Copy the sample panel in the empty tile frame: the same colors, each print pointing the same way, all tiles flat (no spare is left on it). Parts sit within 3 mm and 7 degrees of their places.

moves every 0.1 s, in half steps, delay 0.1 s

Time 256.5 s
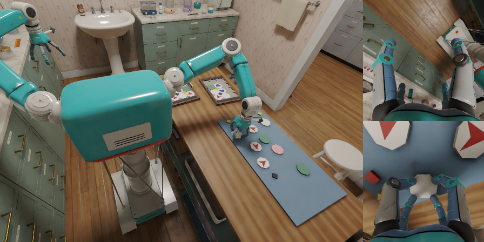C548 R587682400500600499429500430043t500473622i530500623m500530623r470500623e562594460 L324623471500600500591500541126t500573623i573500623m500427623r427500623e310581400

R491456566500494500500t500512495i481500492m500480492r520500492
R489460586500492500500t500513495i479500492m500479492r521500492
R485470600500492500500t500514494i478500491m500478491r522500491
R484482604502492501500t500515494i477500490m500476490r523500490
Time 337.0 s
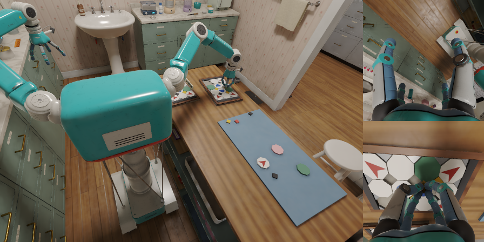C548 R587677505500600500462500407008t500491623i512500623m500513624r488500623e523590495 L324623471500600500591500541126t500573623i573500623m500427623r427500623e310581400

R494506515502506501500
R499500504
hold
hold
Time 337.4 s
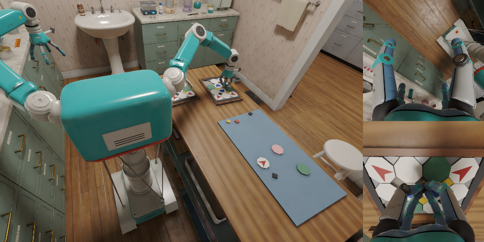C548 R586678509500600500458500409008t500491623i512500623m500513624r488500623e522592496 L324623471500600500591500541126t500573623i573500623m500427623r427500623e310581400

R501498498
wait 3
R500500500
R502504501
R501508502
R500508500
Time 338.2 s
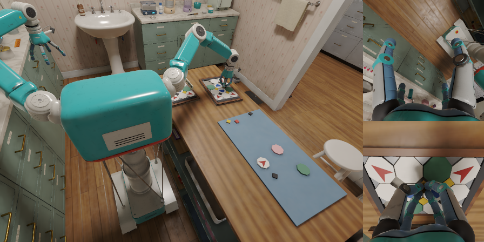C548 R586679509500600501458500409008t500491623i512500623m500513624r488500623e522593496 L324623471500600500591500541126t500573623i573500623m500427623r427500623e310581400

R501508498498500499500
R501508498
R500506500
R500504500
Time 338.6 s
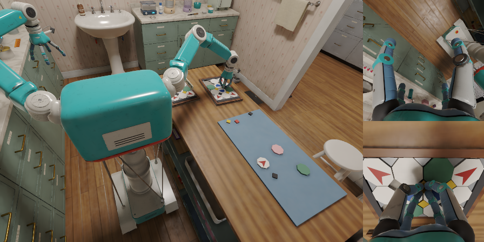C548 R586682509500600500458500409008t500491623i512500623m500513624r488500623e522595497 L324623471500600500591500541126t500573623i573500623m500427623r427500623e310581400

R501502498
hold
hold
hold
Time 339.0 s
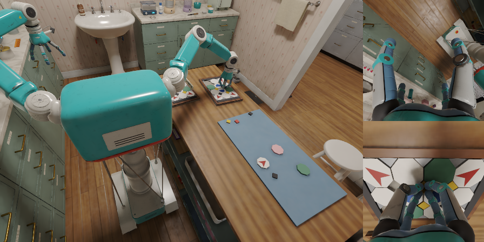C548 R586683509500600500458500409008t500491623i512500623m500513624r488500623e522595497 L324623471500600500591500541126t500573623i573500623m500427623r427500623e310581400

Rt500515490i476500484m500475483r524500484
R500494500t500508495i485500492m500484491r515500492
R500488500t500499499i497500498m500496498r503500498
R501484498t500494500i503500500m500502499r497500500
R501482498t500489500i508500499m500507499r492500499
R500482500i509500500m500509500r491500500
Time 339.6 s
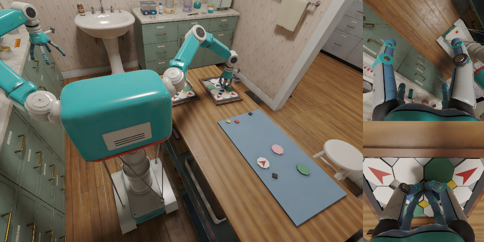C548 R586681509500600500458500409009t500490622i512500623m500512623r488500623e522594497 L324623471500600500591500541126t500573623i573500623m500427623r427500623e310581400

R500486500t500495500i506500500m500506500r494500500
Ri502500501r498500501
hold
Rm500499500r501500500
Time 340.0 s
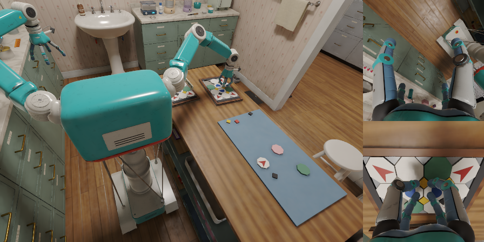C548 R586678509500600500458500409025t500481623i520500623m500519623r481500623e521593496 L324623471500600500591500541126t500573623i573500623m500427623r427500623e310581400

R504496495t500498501i502500500m500502501r498500500
R509478482500504500500
R519462464502508501500t500498500
R529468444502510501500
R539484426500512500500m500501500
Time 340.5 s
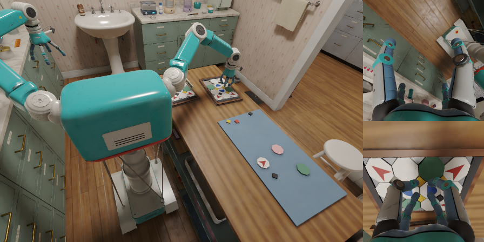C548 R588674506500600500456500410028t500479623i521500623m500521623r479500623e522590495 L324623471500600500591500541126t500573623i573500623m500427623r427500623e310581400

R543494419500512500500
R544496413500512500500
R546496414500512500500
R546498414500512500500
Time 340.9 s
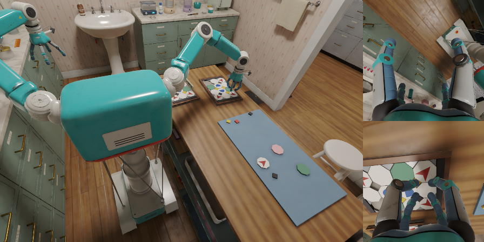C548 R596673488500600500448500415029t500479623i521500623m500521624r479500623e530588490 L324623471500600500591500541126t500573623i573500623m500427623r427500623e310581400

R546498414500512500500
R546498414500512500500
R546498414500510500500
R544500413500512500500
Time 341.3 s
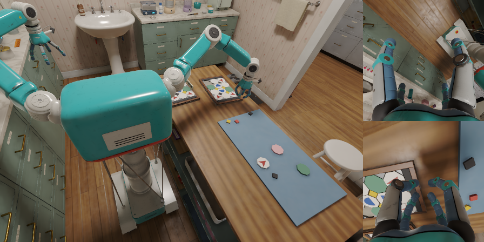C548 R606673469500600500440500420029t500479623i521500623m500522624r479500623e541589483 L324623471500600500591500541126t500573623i573500623m500427623r427500623e310581400

R543510419500512500500
R538520428500512500500
R530524440500510500500
R523522457500508500500
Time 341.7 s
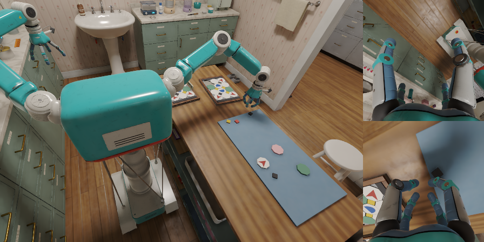C548 R615675451499600501433500425029t500479623i521500623m500522624r479500623e553593474 L324623471500600500591500541126t500573623i573500623m500427623r427500623e310581400

R514514473500506500500
R508508486
R504502495499502498500
hold
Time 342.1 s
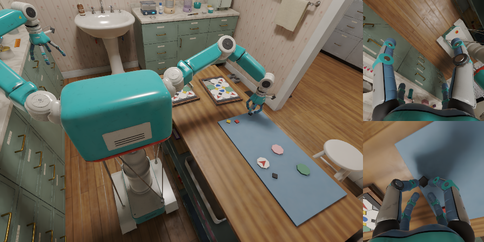C548 R619679444499600501430500428029t500479623i521500623m500522624r479500623e558595469 L324623471500600500591500541126t500573623i573500623m500427623r427500623e310581400

hold
hold
hold
R500508500
R500516500
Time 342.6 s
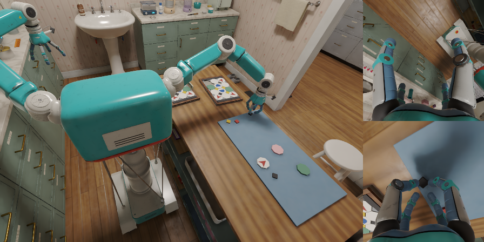C548 R619679444500600500430500429029t500479623i521500623m500522624r479500623e557595469 L324623471500600500591500541126t500573623i573500623m500427623r427500623e310581400

R501518498
R501516498t500504501i495500500m500495500r505500500
R501510498m500494500r506500500
Rt500505500i495500500
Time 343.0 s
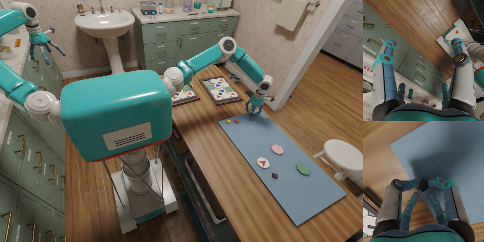C548 R619683444500600500430500429028t500479623i521500623m500521624r479500623e559596468 L324623471500600500591500541126t500573623i573500623m500427623r427500623e310581400

R500500500501500502500t500506500i494500500m500494500r506500500
R500500500t500506500i494500500m500494500r506500500
Rt500506500i494500500m500494500r506500500
R501500498t500500499i498500499r501500499
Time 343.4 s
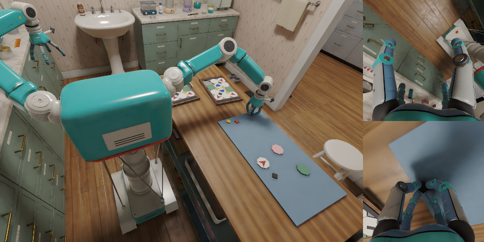C548 R619684444499600500430500429016t500485624i515500624m500515624r485500624e559596467 L324623471500600500591500541126t500573623i573500623m500427623r427500623e310581400

R501502498t500507496i490500495m500490495r510500495
R501504498t500509496i488500494m500488494r513500494
R500504500t500510496i488500494m500487493r513500494
Ri487500494m500488493r514500493
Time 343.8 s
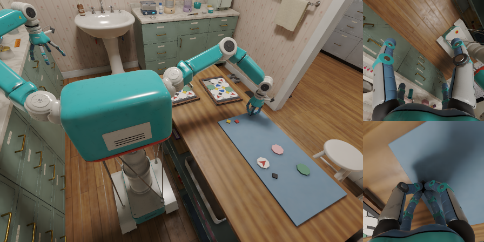C548 R619684444499600500430500429009t500489623i512500623m500511623r488500623e559596467 L324623471500600500591500541126t500573623i573500623m500427623r427500623e310581400

R500504500500500500500t500510495i486500493m500486492r515500492
Ri485500492m500485492r516500492
Rt500511494i483500491m500484490r518500490
R500494500t500512493i482500489m500482489r519500489
R499480502t500513493i481500489m500481489r520500489
R493464517500498500500t500514492i480500487m500480487r521500487
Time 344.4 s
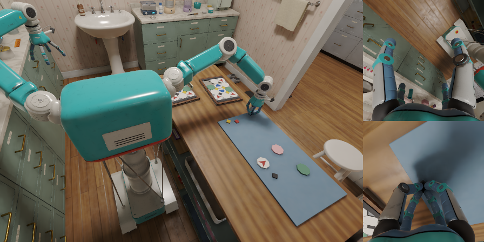C548 R619683444499600500430500429008t500489623i512500623m500511623r488500624e559596467 L324623471500600500591500541126t500573623i573500623m500427623r427500623e310581400

R482456534498494499500t500515491i479500486m500479486r522500486
R470462558498492499500t500516491i477500486m500478485r524500485
R461474574500490500500t500516490i476500485m500477484r525500484
R459486584500490500500t500517490i475500484m500476483r526500483
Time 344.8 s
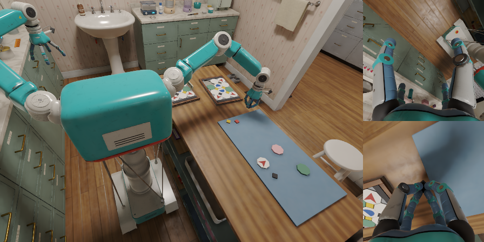C548 R614675454500600500433500426008t500489623i512500623m500511624r488500624e552593474 L324623471500600500591500541126t500573623i573500623m500427623r427500623e310581400

R457494589500490500500t500518489i474500482m500474482r527500482e447494547
R455496589500490500500e445496544
R455498589500492500500
R455498589500490500500
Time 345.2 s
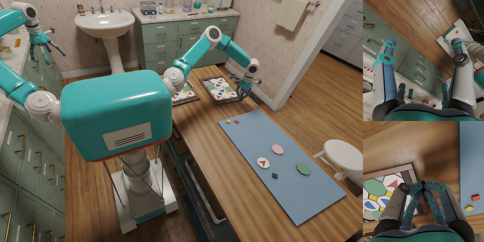C548 R604674474500600500439500421008t500489623i512500624m500511624r488500624e540590484 L324623471500600500591500541126t500573623i573500623m500427623r427500623e310581400

R455498589500490500500
R455496589502490501500
R455496589502490501500
R458498588500490500500
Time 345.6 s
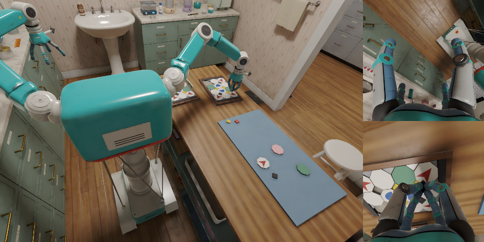C548 R594674494500600500445500416008t500489623i512500624m500511624r488500624e529589491 L324623471500600500591500541126t500573623i573500623m500427623r427500623e310581400

R458498588499490502500
R459504584499490502500
R461510576500492500500
R470516560502492501500
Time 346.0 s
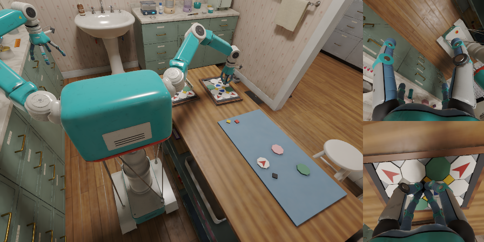C548 R585675514500600499452499413008t500489623i512500624m500511624r488500624e521592496 L324623471500600500591500541126t500573623i573500623m500427623r427500623e310581400

R479518544502492501500
R488512528
R492506514500496500500
hold
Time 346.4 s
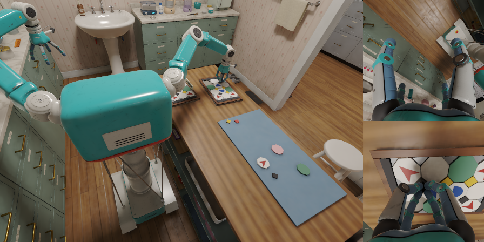C548 R581678523500600500455500410008t500489623i512500624m500511624r488500624e518596499 L324623471500600500591500541126t500573623i573500623m500427623r427500623e310581400

hold
R502498499
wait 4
R501500498
R500504500
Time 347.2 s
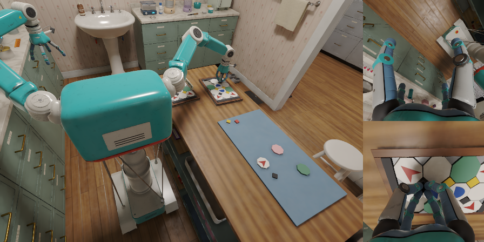C548 R581679523500600500456500410008t500489623i512500624m500511624r488500624e518597499 L324623471500600500591500541126t500573623i573500623m500427623r427500623e310581400

R500508500
R500508500
R501506498
R501506498
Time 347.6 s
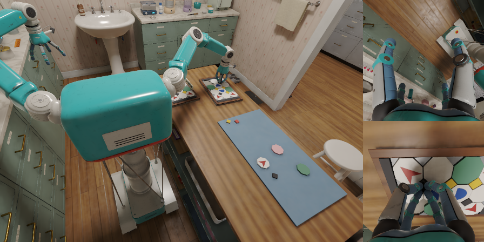C548 R580680523500600500456500410008t500489623i512500624m500511624r488500624e518598499 L324623471500600500591500541126t500573623i573500623m500427623r427500623e310581400

R501506498
R501504498
R501502498
hold
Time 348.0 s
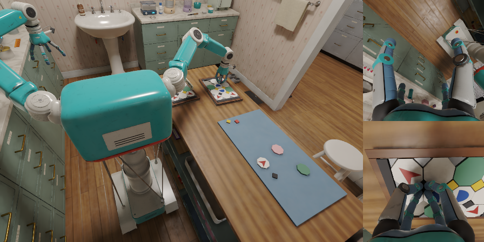C548 R580682523500600500456500410008t500489623i512500624m500511624r488500624e518599499 L324623471500600500591500541126t500573623i573500623m500427623r427500623e310581400

hold
hold
R502496499t500517489i475500483m500476483r526500483
R501492498t500510494i484500490m500485490r517500490
R501488498t500501498i496500497m500497497r504500497
